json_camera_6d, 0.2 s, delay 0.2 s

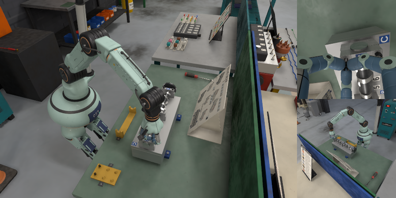R 17 186 930, 2 75 66, -49 -57 66, 5, tips 0 -11 132, 9 5 132, -9 5 132. Base. Camera 945, -2 -75 -66
{"arm": {"position": [0.017, 0.186, 0.930], "rotation": [-0.870, 0.336, -0.360, -0.492, -0.571, 0.657], "gripper": 0.005, "thumb": [0.000, -0.011, 0.132], "index": [0.009, 0.005, 0.132], "middle": [-0.009, 0.005, 0.132]}, "base": [0.000, 0.000, 0.000]}

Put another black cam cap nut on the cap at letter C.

{"arm": {"position": [0.017, 0.197, 0.942], "rotation": [-0.871, 0.338, -0.357, -0.491, -0.565, 0.663], "gripper": 0.000, "thumb": [0.000, -0.006, 0.129], "index": [0.003, 0.002, 0.128], "middle": [-0.003, 0.001, 0.127]}, "base": [0.000, 0.000, 0.000]}
